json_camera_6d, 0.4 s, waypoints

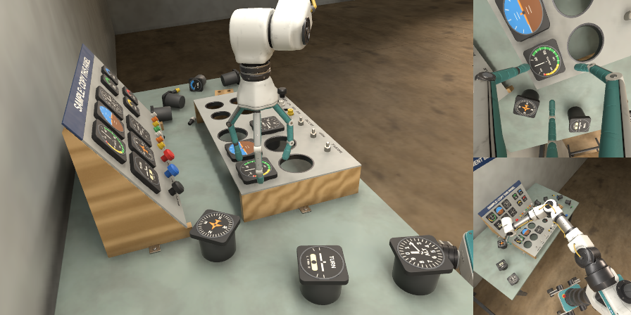R 56 13 838, 9 85 52, 81 24 -53, 107, tips 0 -60 200, 52 30 200, -52 30 200. Base. Camera 1392, -8 -85 -53
{"arm": {"position": [0.056, 0.013, 0.838], "rotation": [0.579, -0.471, 0.665, 0.810, 0.242, -0.534], "gripper": 0.107, "thumb": [0.000, -0.060, 0.200], "index": [0.052, 0.030, 0.200], "middle": [-0.052, 0.030, 0.200]}, "base": [0.000, 0.000, 0.000]}

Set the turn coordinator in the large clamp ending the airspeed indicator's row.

{"arm": {"position": [0.099, 0.072, 0.736], "rotation": [0.688, -0.432, 0.584, 0.721, 0.311, -0.619], "gripper": 0.113, "thumb": [0.000, -0.064, 0.200], "index": [0.055, 0.032, 0.200], "middle": [-0.055, 0.032, 0.200]}, "base": [0.000, 0.000, 0.000]}
